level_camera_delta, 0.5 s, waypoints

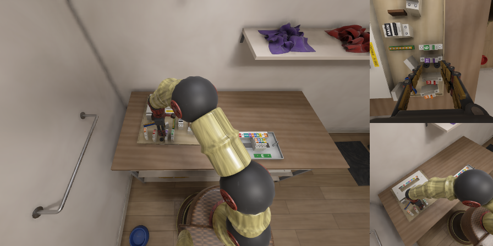R -141 823 478, 0 100 -1, -2 -1 -100, 56. Base. Camera 1758, 0 84 54, 100 0 0

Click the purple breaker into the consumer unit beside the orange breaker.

R501536499 B500500500
